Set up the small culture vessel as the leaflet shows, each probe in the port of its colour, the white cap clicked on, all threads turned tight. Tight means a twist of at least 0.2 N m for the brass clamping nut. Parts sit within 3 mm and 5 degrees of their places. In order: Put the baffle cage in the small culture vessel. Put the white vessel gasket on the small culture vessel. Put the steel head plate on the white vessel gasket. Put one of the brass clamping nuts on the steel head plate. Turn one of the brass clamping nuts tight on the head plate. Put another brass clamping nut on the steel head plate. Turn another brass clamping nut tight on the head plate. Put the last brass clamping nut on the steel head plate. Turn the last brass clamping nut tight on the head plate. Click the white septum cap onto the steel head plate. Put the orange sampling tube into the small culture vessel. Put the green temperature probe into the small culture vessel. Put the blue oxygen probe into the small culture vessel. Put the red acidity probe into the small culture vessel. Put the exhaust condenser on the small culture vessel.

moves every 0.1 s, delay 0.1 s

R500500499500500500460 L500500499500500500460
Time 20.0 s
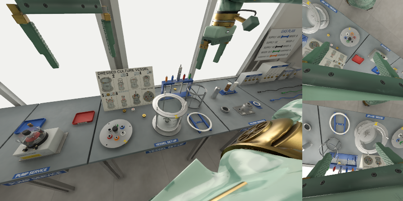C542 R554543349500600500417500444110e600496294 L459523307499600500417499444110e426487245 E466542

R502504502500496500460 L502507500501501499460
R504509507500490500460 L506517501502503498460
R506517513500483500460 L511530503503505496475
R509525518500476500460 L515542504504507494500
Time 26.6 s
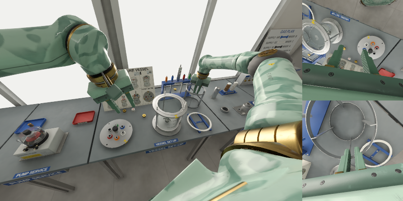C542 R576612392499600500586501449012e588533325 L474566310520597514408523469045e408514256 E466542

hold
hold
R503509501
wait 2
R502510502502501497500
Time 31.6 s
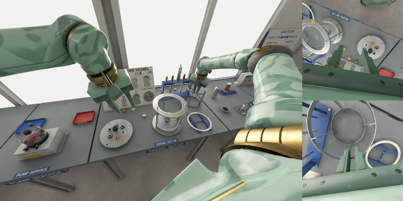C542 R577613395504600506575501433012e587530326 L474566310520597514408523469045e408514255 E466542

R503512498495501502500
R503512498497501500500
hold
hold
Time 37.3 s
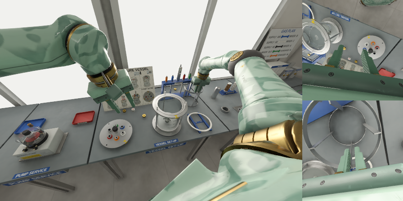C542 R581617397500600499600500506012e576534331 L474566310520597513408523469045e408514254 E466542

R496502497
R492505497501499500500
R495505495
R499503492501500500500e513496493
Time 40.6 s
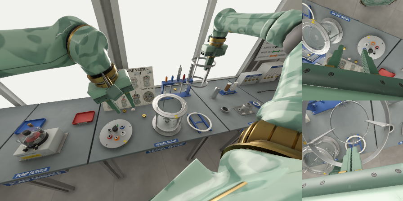C542 R574563385501600500598499518002e592512315 L474567310520597513408523469045e408514255 E466542

R471479472500484500500
R469486470500483501500
R468492469500482501500
R467496469499481500500
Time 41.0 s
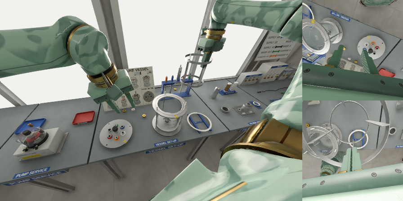C542 R562556372501600501591499541002e596508310 L474567310520597513408523469045e408514255 E466542

R466499469499481500500
R466499469500481501500
R466499469500481501500
R467500469499481501500
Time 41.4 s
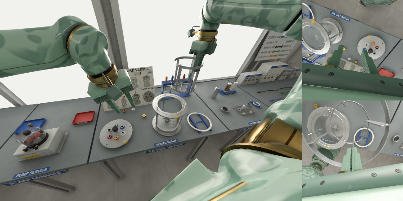C542 R547555359501600501575499566002e598507307 L474567310520597513408523469045e408514255 E466542

R469506470499482501500
R471512473499484501500
R479519481499488501500
R488522489500493501500
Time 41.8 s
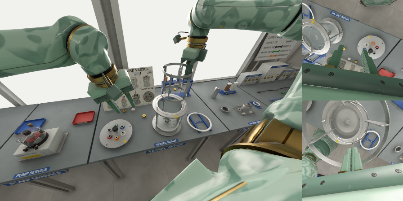C542 R535559347501600500556499583002e596506308 L474567310520597513408523469045e408514255 E466542

R494520494500497501500
R498514497
R499507498
hold
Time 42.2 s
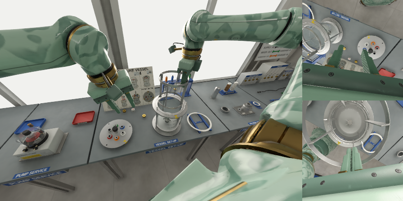C542 R533567345500600500553499585002e596510310 L474567310520597513408523469045e408514255 E466542

hold
hold
R501503499499500501500
R502508498499501502500
R502508498
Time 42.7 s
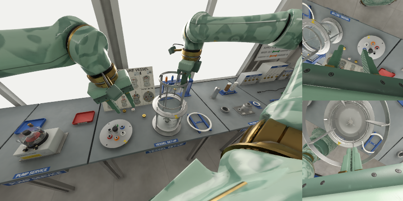C542 R533568345500600500553500585002e597511311 L474567310520597513408523469045e408514255 E466542

R501505499
R500506499
R500508499
R500509499
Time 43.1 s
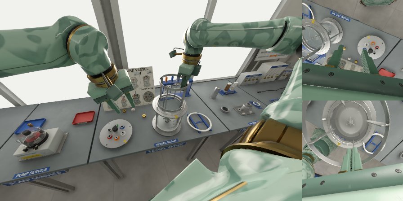C542 R533572345499600499553501584002e598513311 L474567310520597513408523469045e408514255 E466542

R500508499
R500504500
hold
R500499499
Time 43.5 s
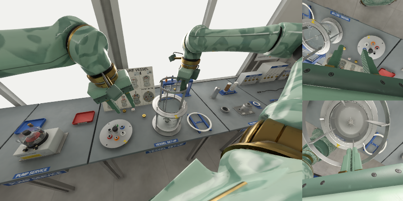C542 R533575344499600499553501585002e598515312 L474567310520597513408523469045e408514255 E466542

R500499499
R500500499
R500508500
R500518500
R500524499
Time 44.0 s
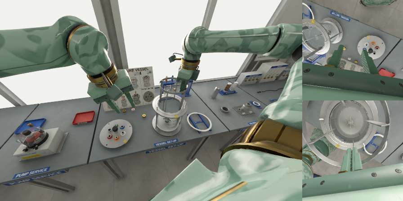C542 R533578345499600499553501584002e598517313 L474567310520597513408523469045e408514255 E466542

R500525499
R500526500
R500526500
R500526499
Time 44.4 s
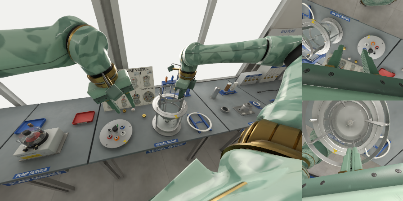C542 R533589345499600499553501585002e598521314 L474567310520597513408523469045e408514255 E466542

R500526499
R500526500
R500524500
R500519499
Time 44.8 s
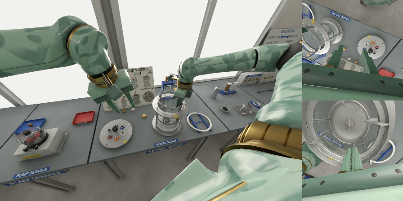C542 R533601344499600499553502584002e597524316 L474567310520597513408523469045e408514255 E466542

R500514499
R500510500
R500508500
R500508500
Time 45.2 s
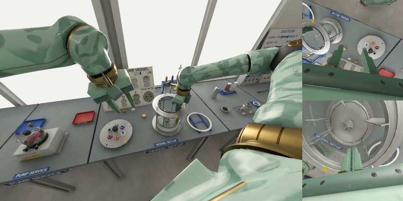C542 R533609344499600499553501585002e595525319 L474567310520597513408523469045e408514255 E466542

R500507500
R500504499
R500501499
hold
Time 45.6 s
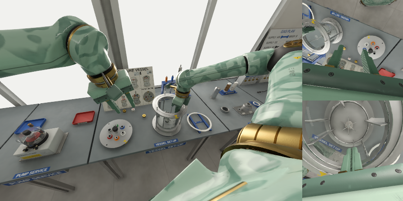C542 R533612345499600500553501585002e594526319 L474567310520597513408523469045e408514255 E466542

hold
R500502499499500500511
hold
hold
hold
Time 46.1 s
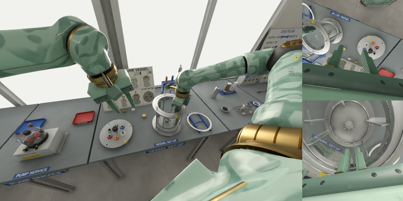C542 R533612344499600499553502584013e594525319 L474567310520597513408523469045e408514255 E466542

hold
hold
hold
R501488500
R501477500500500500511
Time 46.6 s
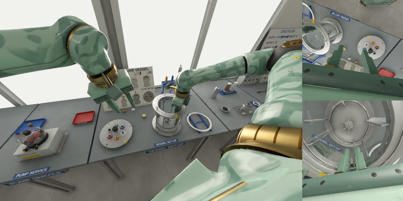C542 R533612344499600499553502584013e594526319 L474567310520597513408523469045e408514255 E466542

R500470499e509498492
R500468499
R500468500500500500500
R500468499
